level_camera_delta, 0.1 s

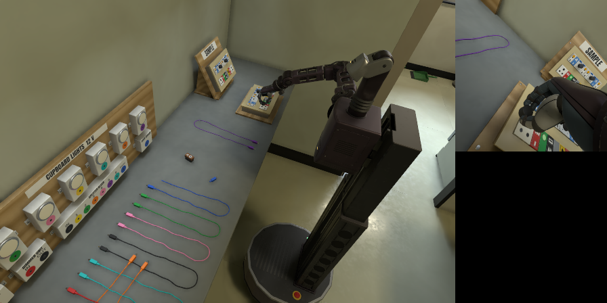R 296 910 1352, 0 100 0, -93 0 37, 15, tips 12 24 104, 20 52 105, 5 52 105, -8 36 48, -18 35 43. Base. Camera 1026, 7 70 71, 99 -10 0

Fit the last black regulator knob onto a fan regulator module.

R499500500500500500485t501512497i499494498m500494498r500499501l500500500 B496496492
